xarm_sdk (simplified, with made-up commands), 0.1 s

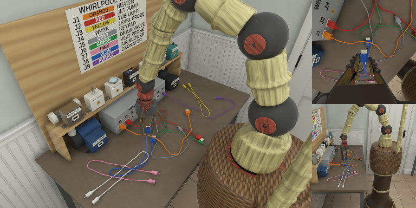R 499 -116 972, 0 1 -100, -95 -31 0, 26. Base. Camera 147 568 1777, 31 -70 -64, -92 -40 -1
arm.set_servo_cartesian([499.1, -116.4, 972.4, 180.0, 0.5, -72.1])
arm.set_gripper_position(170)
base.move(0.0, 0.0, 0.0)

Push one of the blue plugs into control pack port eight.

arm.set_servo_cartesian([509.4, -165.3, 975.9, 179.9, 0.1, -72.1])
arm.set_gripper_position(1)
